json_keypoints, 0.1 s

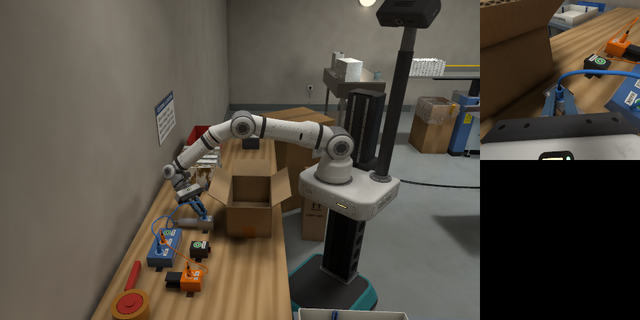R 553 -297 69, -3 84 -54, 100 4 2, 13. Base. Camera 1218 620 841, -63 -65 -43, -72 70 -1
{"arm": {"points": [556.4, -398.2, 133.9, 536.6, -298.0, 68.7, 569.9, -296.6, 69.2]}, "base": [0.0, 0.0, 0.000]}

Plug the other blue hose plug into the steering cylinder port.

{"arm": {"points": [556.9, -396.8, 119.1, 544.1, -297.7, 51.9, 564.1, -297.0, 52.2]}, "base": [0.2, 0.0, 0.000]}
